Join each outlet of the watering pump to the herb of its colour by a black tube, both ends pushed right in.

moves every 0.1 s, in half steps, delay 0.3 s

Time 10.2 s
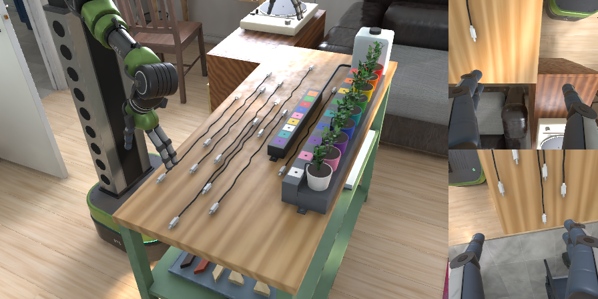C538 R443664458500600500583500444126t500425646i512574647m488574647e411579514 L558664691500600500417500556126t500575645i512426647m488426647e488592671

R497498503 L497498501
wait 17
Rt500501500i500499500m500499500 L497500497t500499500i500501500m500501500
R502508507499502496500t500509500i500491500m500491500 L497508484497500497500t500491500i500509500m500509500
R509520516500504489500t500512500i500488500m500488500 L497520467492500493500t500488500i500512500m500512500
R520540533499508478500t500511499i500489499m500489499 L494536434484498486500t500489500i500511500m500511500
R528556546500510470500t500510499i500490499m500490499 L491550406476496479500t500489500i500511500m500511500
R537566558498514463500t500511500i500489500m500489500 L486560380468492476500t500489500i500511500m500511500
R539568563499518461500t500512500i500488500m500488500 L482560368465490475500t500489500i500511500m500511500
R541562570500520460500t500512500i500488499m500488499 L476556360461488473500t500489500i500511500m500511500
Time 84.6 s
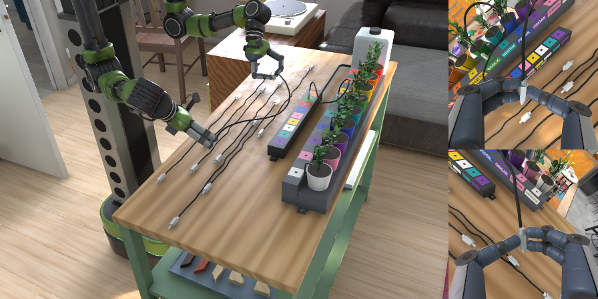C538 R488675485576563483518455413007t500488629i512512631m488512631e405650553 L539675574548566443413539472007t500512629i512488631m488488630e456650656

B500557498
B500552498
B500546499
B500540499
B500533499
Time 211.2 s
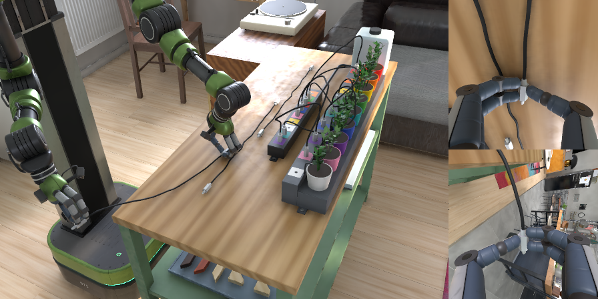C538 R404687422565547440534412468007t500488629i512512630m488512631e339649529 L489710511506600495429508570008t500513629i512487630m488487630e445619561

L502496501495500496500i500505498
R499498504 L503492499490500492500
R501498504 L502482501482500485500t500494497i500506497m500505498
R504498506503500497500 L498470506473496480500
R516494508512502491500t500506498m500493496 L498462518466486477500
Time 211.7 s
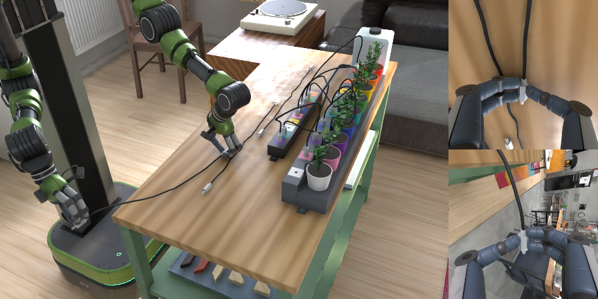C538 R404687422565547440534412468007t500488629i512512630m488512631e339649529 L490710511507600494429509570007t500512629i512488631m488487630e444621562

R531490513522504487500 L498460529460476481500t500493496i500507496m500507497
R552484521533506480500 L500462540454462486500
R568480531542506477500 L501460545450452493500
R578476538549504475500 L498454552448444496500
R579470545553502477500 L495444556445442499500
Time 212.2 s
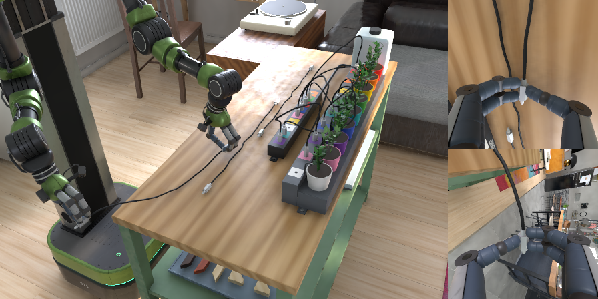C538 R407687423566548443530413461007t500488629i512512630m488512630e340650526 L490705513520595476426531560007t500512629i512488631m488488631e431638580

R577466551556498480500 L487430561444442503500
R575462557555496482500 L479416565443442505500
R569460561554492485500 L472402566444444508500
R562460563553490489500 L466396566446448508500
R548464556543490494500 L467406556455458507500
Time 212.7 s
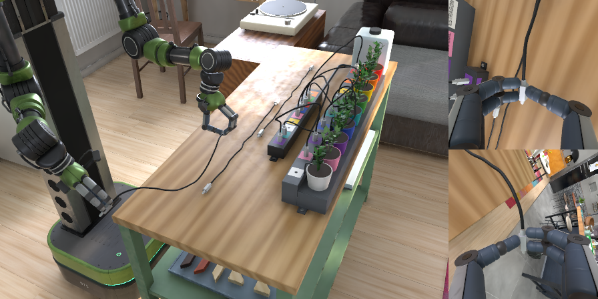C538 R424681433573555461516430430007t500488630i512512630m488512630e344650517 L489693524537580453412547509006t500511628i512488631m488488631e415648600

R536470543531490496500 L472426543466470505500
R520482526520492499500 L480452525480482503500i500508495m500507496
R510490514
R502496505504498499500
hold
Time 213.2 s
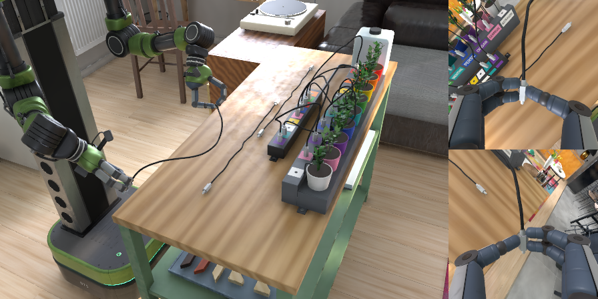C538 R433675443577560480517450415007t500488630i512512630m488512630e348650510 L484677533548568444413541474006t500511628i512488631m488488631e400650612

L499498502498500499500
hold
hold
hold
hold
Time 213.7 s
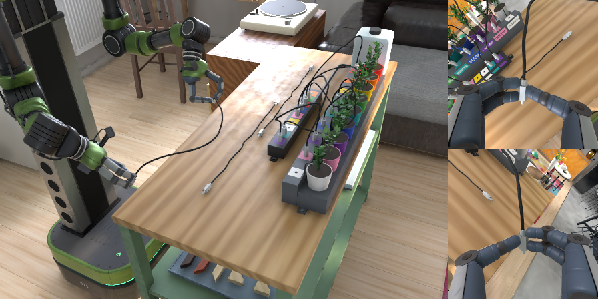C538 R434675444578561483518452414007t500488630i512512630m488512630e349650510 L484675534549566443413539470006t500512628i512488631m488488631e399650613

hold
hold
B501501500
B507505500
L499500502 B519514501
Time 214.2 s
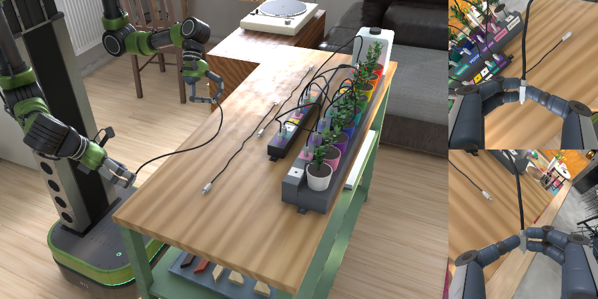C538 R434675444578561483518452414007t500488630i512512630m488512630e349650510 L484675534549566443413539470006t500512628i512488631m488488631e399650613

Lt500494498 B531523502
B540530502
R513502505 B544533502
B543533502
B536527502
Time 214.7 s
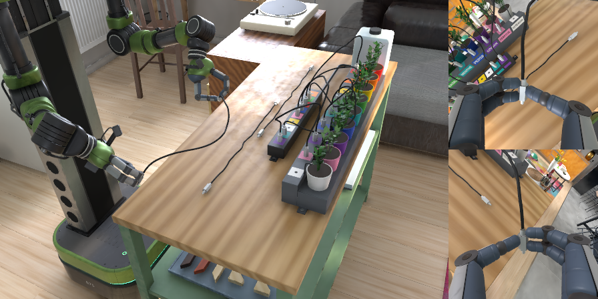C538 R448675446578560483519452414007t500488630i512512630m488512630e363650512 L497674536550566443413540470007t500512629i512488631m488488631e413650615

B525519501
B512509501
hold
hold
hold
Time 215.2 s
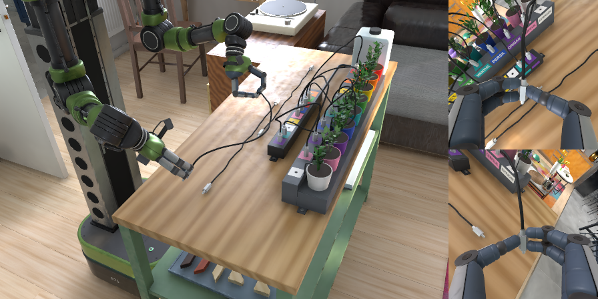C538 R471675450577561483520452414007t500488630i512512630m488512630e384650515 L520675540549566444413539469007t500512629i512488631m488488631e432650619

hold
hold
hold
hold
hold
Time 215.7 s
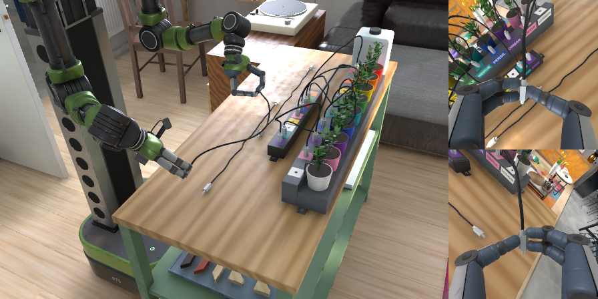C538 R469675449578561484519452414007t500488630i512512630m488512630e384650515 L518674540550566444413540469007t500512629i512488631m488488631e432650618

hold
hold
hold
hold
hold
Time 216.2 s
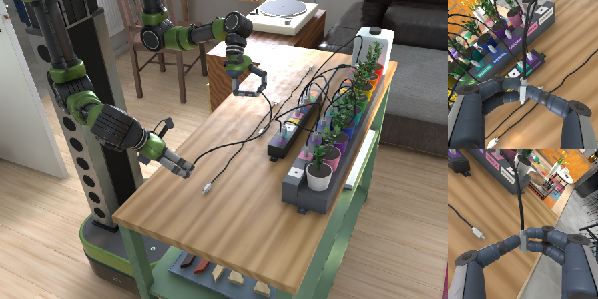C538 R469675450578561484519452414007t500488630i512512630m488512630e384650515 L518675540550566444413540469007t500512629i512488631m488488631e432650618

R512496508500500494500 L498498499496500501500
R531494515500500487500 L498500495494500500500
R561492531502500475500 L499502491485500501500
R588488544504500465500 L503502486478498503500
R609482558507502456500 L504502482471496503500
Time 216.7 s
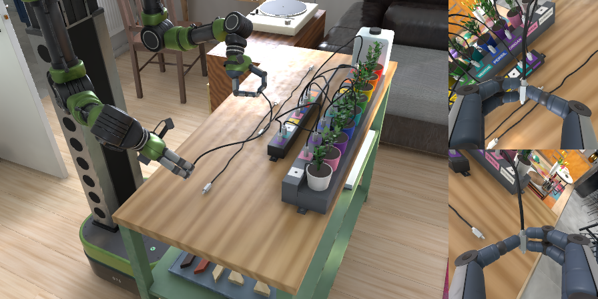C538 R471674450579559484518452414007t500488630i512512630m488512630e384650515 L518675540550565443413539469007t500512629i512488631m488488631e432650618

R618478568510506448500t500507496m500494497 L509500482465494502500
R620478575516512444500 L512498483461492503500
R617478578523518442500 L517498489457488502500
R606484576528526444500 L522498497456482503500
R593498574533534448500 L528498504454476503500
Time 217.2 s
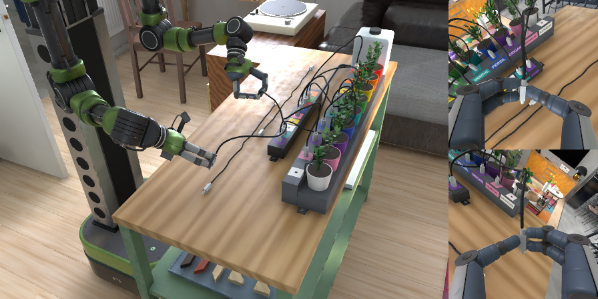C538 R490671460591539484505453412007t500488629i512512630m488512630e383650518 L519675536550556434414532461007t500512629i512488631m488488631e430650619

R572518566538542458500 L537500515454470505500
R553538555541546468500 L542504524454466503500
R542556536538544477500 L548514521459468502500
R544562514531538486500 L551524512465474498500
R561552484518526492500 L554538492470482494500
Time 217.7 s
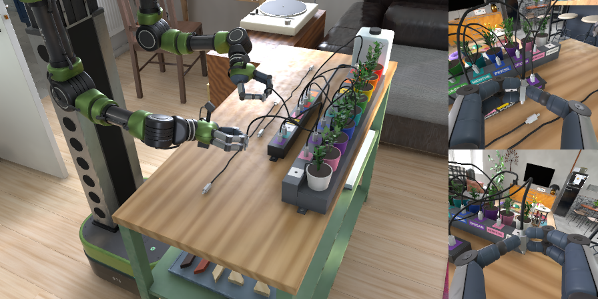C538 R509670474595511470473475407007t500488629i512512630m488512630e380650521 L525674536559536428420516442007t500512629i512488631m488488631e426650621

R582538461509516493500 L554548475476490489500
R597524448502506494500 L551554463481494487500
R601516445498502493500 L546554459484496486500
R590510450496500492500 L539550463488498487500
R575506457 L530546470490498488500
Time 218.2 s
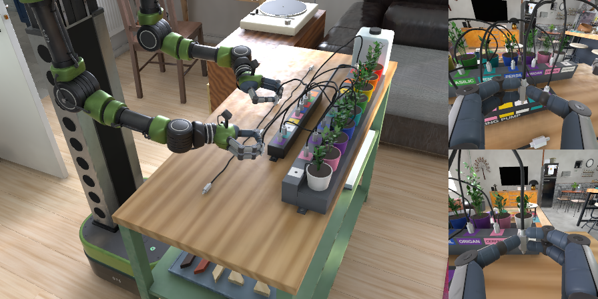C538 R521680473588509453453494412007t500488629i512512630m488512631e390650516 L536680536570518431429503429007t500512629i512488631m488488631e433650618

R555502466 L519536481491498488500i500509494m500508495
R536500477499500497500 L512526490
R519498488
L501506498
hold
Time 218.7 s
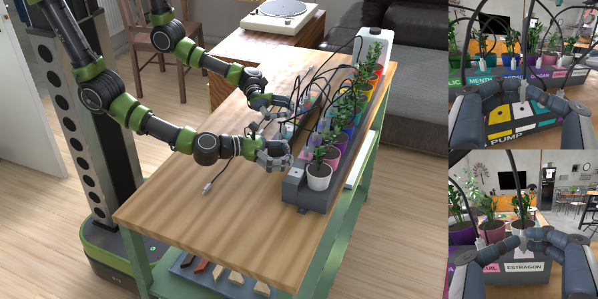C538 R538682464588504452452494412007t500488629i512512630m488512631e408645508 L543690530572506431431504428007t500512629i512488631m488488631e444650613

hold
hold
hold
hold
L498498499
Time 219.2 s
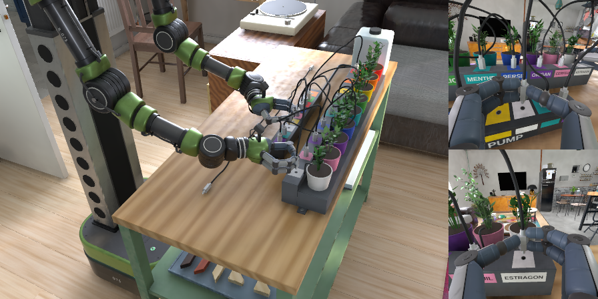C538 R539682463588504452453494412007t500488629i512512630m488512631e410644507 L544691529572505431431504428007t500512629i512488630m488488631e445649613

hold
hold
L498498499
R499502502 L498502499
R499510502 L498508499
R499514502 L497514501
